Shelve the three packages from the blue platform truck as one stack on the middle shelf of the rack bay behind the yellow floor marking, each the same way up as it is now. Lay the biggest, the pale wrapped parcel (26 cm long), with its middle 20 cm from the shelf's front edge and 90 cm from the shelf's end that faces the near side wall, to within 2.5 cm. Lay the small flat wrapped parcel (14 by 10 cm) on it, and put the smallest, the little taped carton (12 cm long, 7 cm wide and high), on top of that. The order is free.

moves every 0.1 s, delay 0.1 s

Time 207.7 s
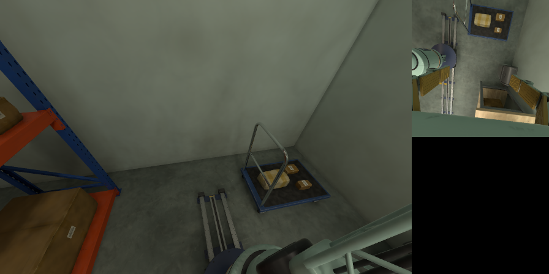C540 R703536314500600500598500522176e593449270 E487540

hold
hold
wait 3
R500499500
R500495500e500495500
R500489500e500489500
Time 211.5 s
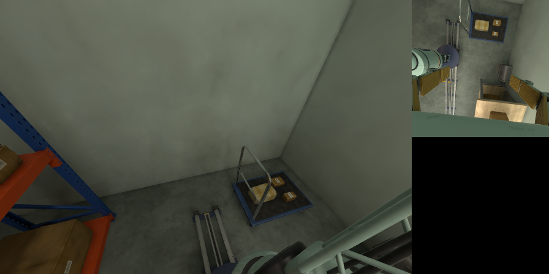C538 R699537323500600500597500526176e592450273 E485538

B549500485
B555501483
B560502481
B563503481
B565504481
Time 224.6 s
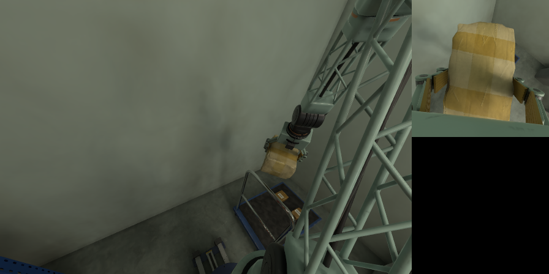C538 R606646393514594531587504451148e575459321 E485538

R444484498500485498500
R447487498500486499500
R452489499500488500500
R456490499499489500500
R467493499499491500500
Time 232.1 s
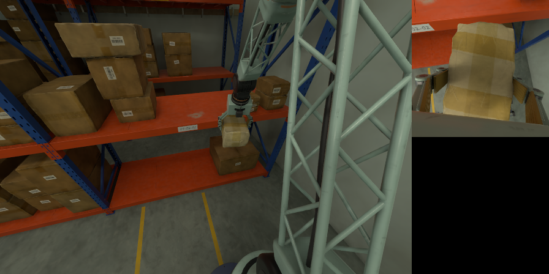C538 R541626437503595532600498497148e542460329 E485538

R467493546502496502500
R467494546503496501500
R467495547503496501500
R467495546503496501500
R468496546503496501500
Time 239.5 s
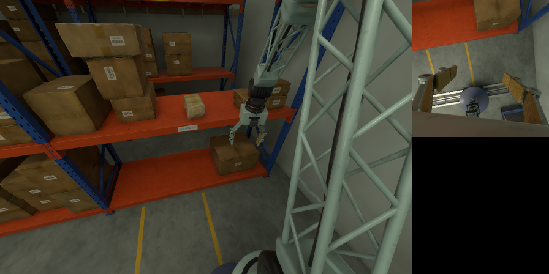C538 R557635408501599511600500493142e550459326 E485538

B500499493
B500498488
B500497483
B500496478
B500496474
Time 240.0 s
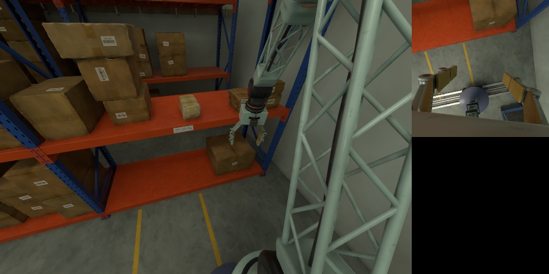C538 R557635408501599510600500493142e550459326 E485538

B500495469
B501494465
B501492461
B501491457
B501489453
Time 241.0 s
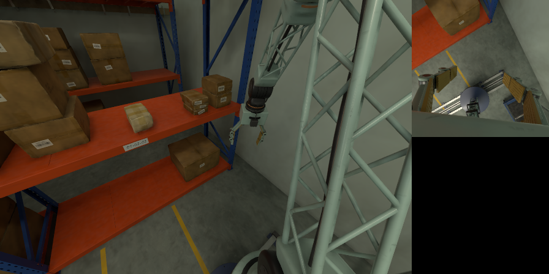C538 R557635408500599510600500493142e548459325 E485538

B508479432
B510477429
B513476426
B516475424
B518474422
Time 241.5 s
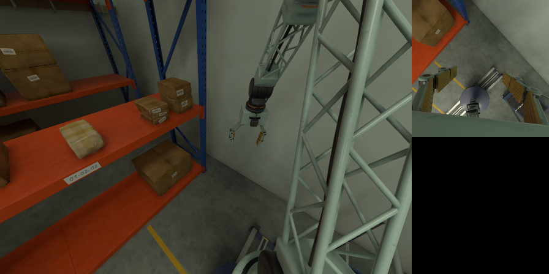C538 R557635408500599510600501493142e548459324 E485538

B520474420
B523474418
B526474416
B529475415
B531476414
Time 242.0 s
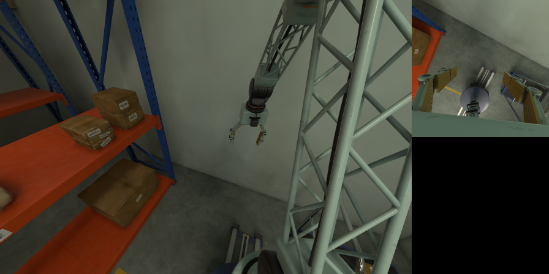C538 R557635408500599510600501493142e547459324 E485538

B533477414
B536479413
B538481413
B539483412
B539486412
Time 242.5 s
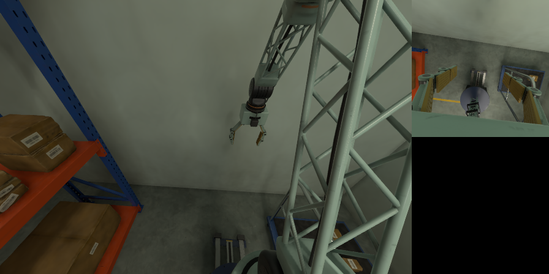C538 R557635408500599510600501493142e548459323 E485538

B539490413
B539492415
B539494416
B538498416
B537500417
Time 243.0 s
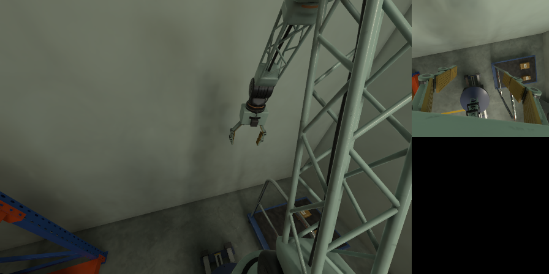C538 R557635408500599510600501493142e549459324 E485538

B535502420
B533504422
B530505424
B528507426
B525508428
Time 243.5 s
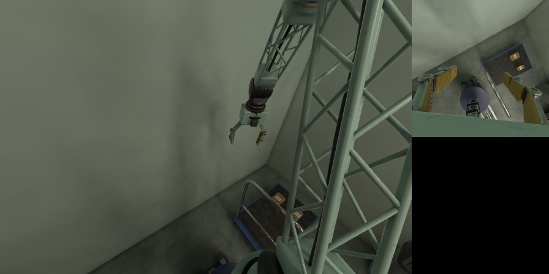C538 R557635408500599510600501493142e549459324 E485538

B523509431
B521509434
B518509438
B516509442
B514508445
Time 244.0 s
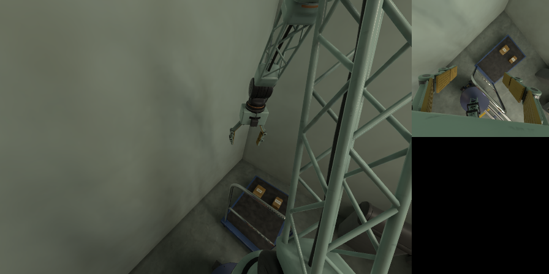C538 R557635408500599510600501493142e550459325 E485538

B512508448
B510508452
B508507457
B507506461
B506505464
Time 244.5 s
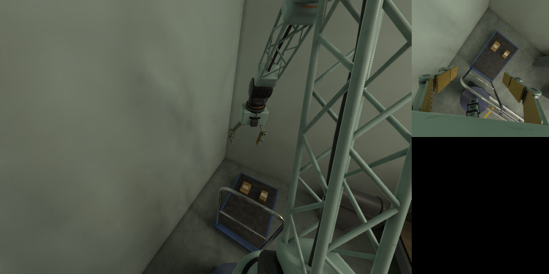C538 R557635408500599510600500493142e550459325 E485538

B505504469
B504504474
B502503478
B502502482
B501501487
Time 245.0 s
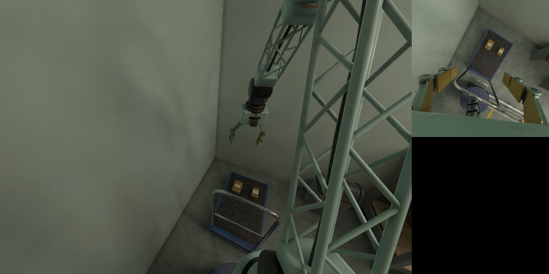C538 R557635408501599510600500493142e550459326 E485538

B500500492
hold
hold
hold
hold
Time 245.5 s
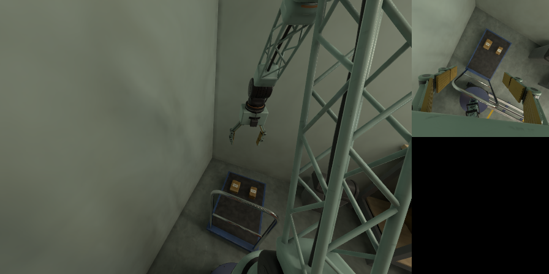C538 R557635408501599510600500493142e551459326 E485538

hold
R502517505501501500500
R504535510502502500500
R505548514502502499500
R505550514503502499500
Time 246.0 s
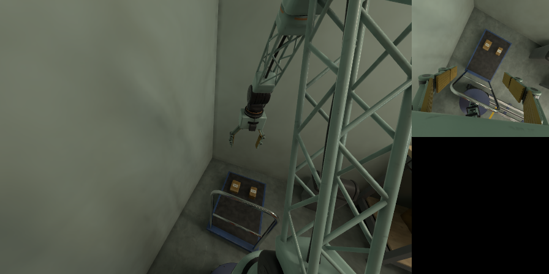C538 R558645411501599512600500491142e551462332 E485538

R506552515504503499500
R507554516504503499500
R506552515505502499500
R505552515505502500500
R505550515505502501500
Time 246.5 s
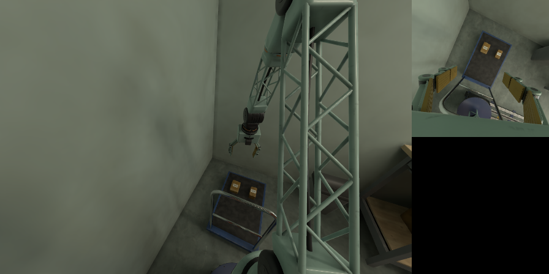C538 R561673419503599516599499487142e554479357 E485538

R505546514504502501500
R504535511504502501500
R504522508503501500500
R503513505
R503513504502501498500
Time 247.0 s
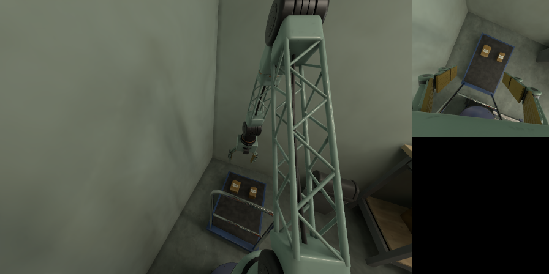C538 R563693425502598521599501484142e558496374 E485538

R502515504
R502514503501501498500
R502515504501501498500
R502519505
R504533510502502499500
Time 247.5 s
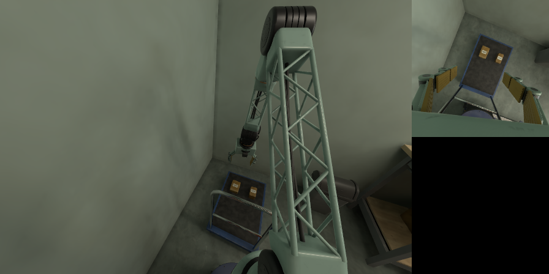C538 R564701427505597522598499482142e558503380 E485538

R505548514503503498500
R505553516504503498500
R505552515504502499500
R506552516505502499500
R506553515505503499500
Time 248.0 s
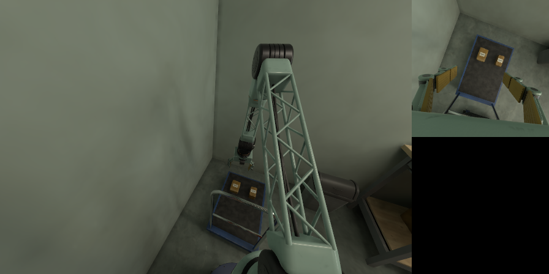C538 R567727434508596526597498478142e559525395 E485538

R506553515504503499500
R506553516504503499500
R505553515505503499500
R505553515505502499500
R506553515505502499500
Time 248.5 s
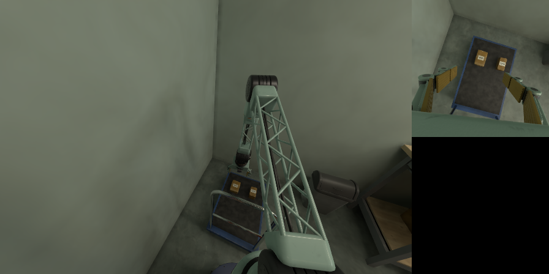C538 R570756442511595530596498472142e560555408 E485538

R506553515505503499500
R506553515504503499500
R506553516504502499500
R506552515505502499500
R505552515505503499500
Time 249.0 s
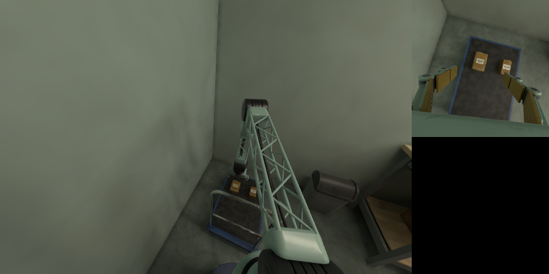C538 R574784451514593535595498468142e561585414 E485538

R505553515505503499500
R505553515505502499500
R506553515505502499500
R506552515505502499500
R506552515505502499500
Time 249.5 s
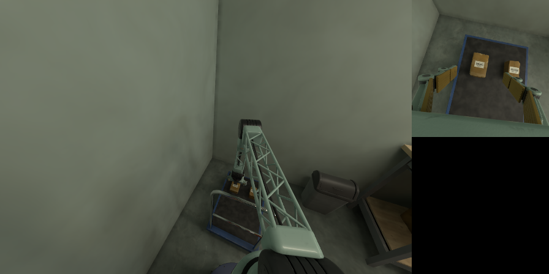C538 R577813459517590539593498463142e561616415 E485538

R505551515504503499500
R505547514504502499500
R504541512504501499500
R504534510504501500500
R502527508504501500500
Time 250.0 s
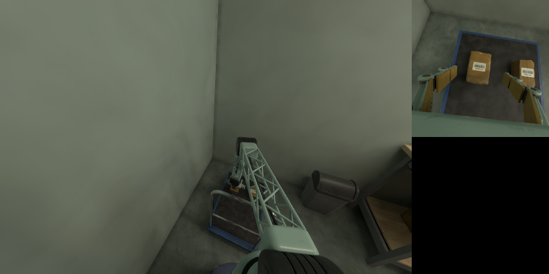C538 R580839466520588542591499459142e561646410 E485538

R502519506503501500500
R501512505
R501505503
R500501501501500500500
hold
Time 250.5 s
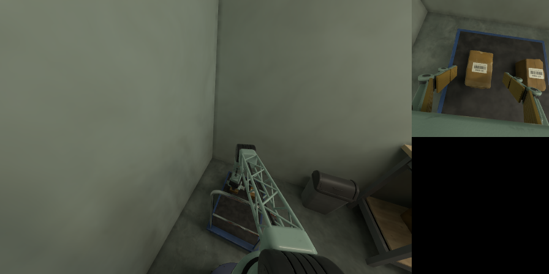C538 R581846468521587545591500458142e561657406 E485538

hold
R501509505502500499500
R503517510503500499500
R504523513503500499500
R505522515
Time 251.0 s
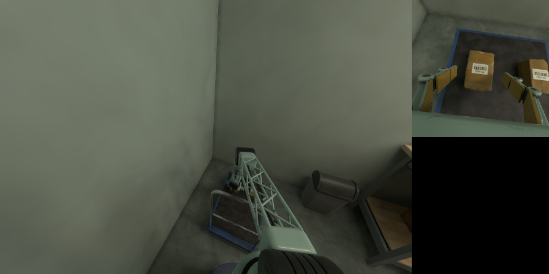C538 R582851471522586547591500458142e560663404 E485538

R505522513
R505519511
R504515510
R503512508
R502507504
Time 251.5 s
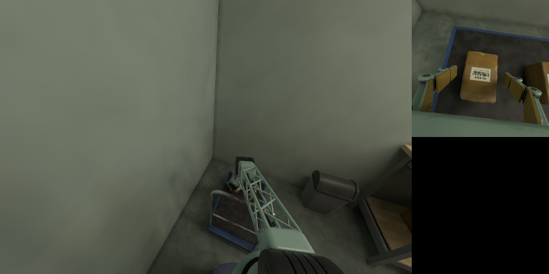C538 R584862477522585547591500458142e561678398 E485538

hold
hold
R500500501501500500460
R500500501501500500460
R500500500500500500460
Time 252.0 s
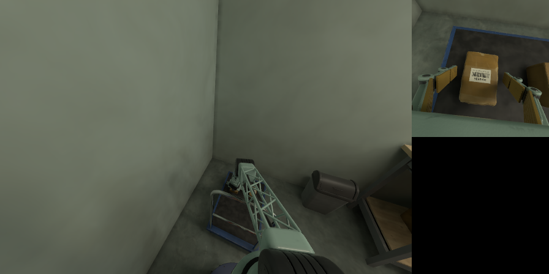C538 R584863478522585548591500458139e561680396 E485538

R500500500500500500460
hold
hold
hold
hold
R500500500500500500493
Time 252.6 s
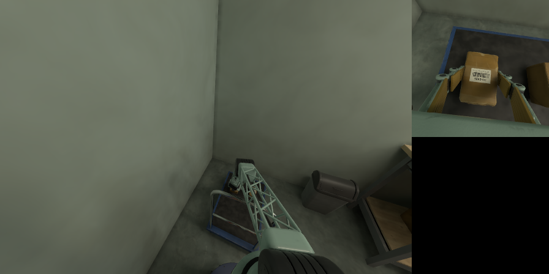C538 R584863478522585548591500458098e561680396 E485538

R500500500500500500504
hold
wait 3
R499486497
R499471493
R498456490
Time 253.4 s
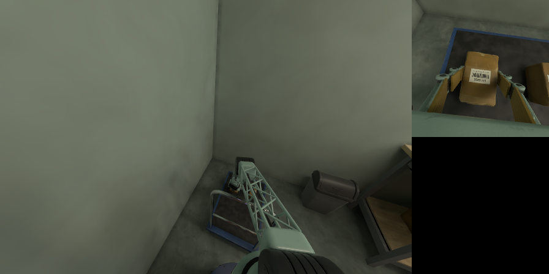C538 R584859477522584550591501458098e561678397 E485538

R498449488498500500500
R496444487497499500500
R495444486496499500500
R494445485496499500500
R492446485497498500500
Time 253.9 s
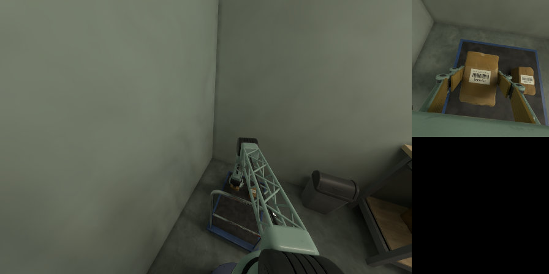C538 R582831470521585549592501460098e562647410 E485538

R491447484497498500500
R490447484497497500500
R489447483497497500500
R489447483496497500500
R489447483496497501500
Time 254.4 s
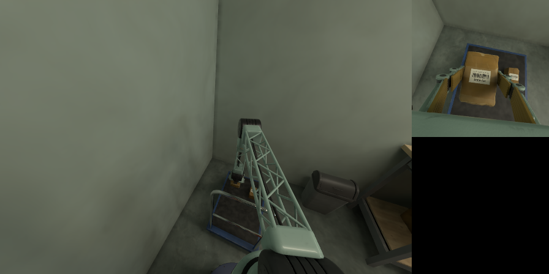C538 R576803461518586547594500465098e561615415 E485538

R489447483496497501500
R488447483497496501500
R488447483497496500500
R488447482497497500500
R488447483497497501500
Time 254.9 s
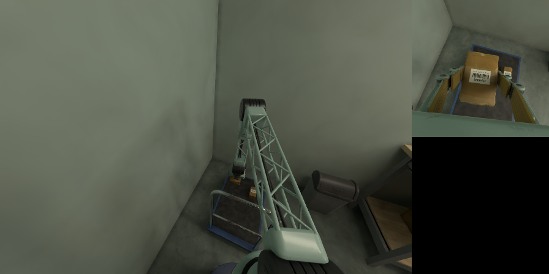C538 R570775451514588544596499472098e558585414 E485538

R489447483497496501500
R489447483497496501500
R489447483497497500500
R489446482497497500500
R488447482497496500500
